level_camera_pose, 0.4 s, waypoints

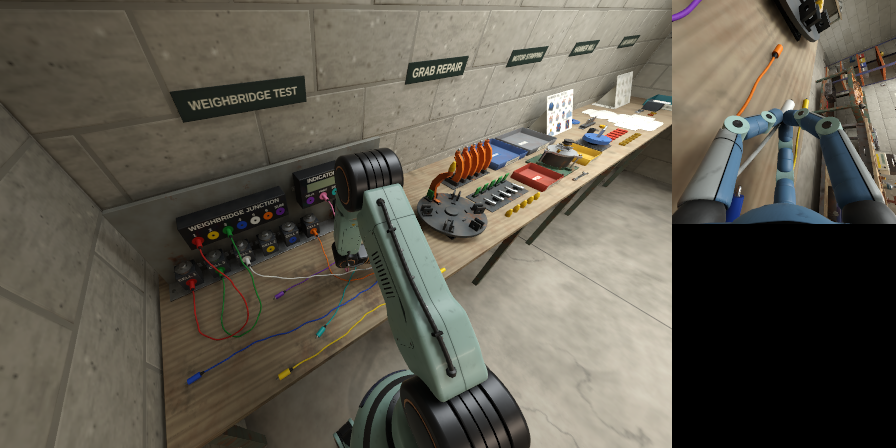R 243 663 518, 86 43 27, 46 -44 -77, 2, tips 0 -10 147, 6 3 145, -8 7 147. Base. Camera 1567, 0 69 72, 100 0 0
R561666379586543527546456423002t500500500i500500500m500500500 B500500500

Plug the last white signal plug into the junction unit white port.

R546650363579542544560456433000t500503499i498498499m504495497
